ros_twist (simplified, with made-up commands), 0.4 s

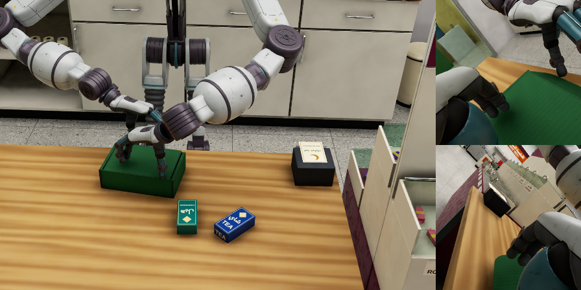R 522 -40 71, 32 31 -90, 20 90 39, 92, tips 21 1 153, 30 114 154, 6 114 155. L 688 -42 97, -4 -13 -99, 42 90 -13, 113, tips 16 13 151, 30 -120 155, 6 -121 154. Base. Camera 2080 186 1152, -82 0 -58, -2 100 2

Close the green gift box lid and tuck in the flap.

right_twist: {linear: {x: 0.000, y: 0.000, z: 0.000}, angular: {x: 0.00, y: 0.00, z: 0.00}}
right_gripper: {position: 0.092}
right_thumb: {thumb_x: 0.000, thumb_y: 0.000, thumb_z: 0.000}
right_index: {index_x: 0.000, index_y: 0.000, index_z: 0.000}
right_middle: {middle_x: 0.000, middle_y: 0.000, middle_z: 0.000}
left_twist: {linear: {x: 0.001, y: -0.001, z: 0.001}, angular: {x: 0.00, y: -0.01, z: 0.00}}
left_gripper: {position: 0.115}
left_thumb: {thumb_x: 0.011, thumb_y: -0.016, thumb_z: 0.007}
left_index: {index_x: 0.000, index_y: 0.000, index_z: 0.000}
left_middle: {middle_x: 0.000, middle_y: 0.000, middle_z: 0.000}
cmd_vel: {linear: {x: 0.000, y: 0.000}, angular: {z: 0.002}}
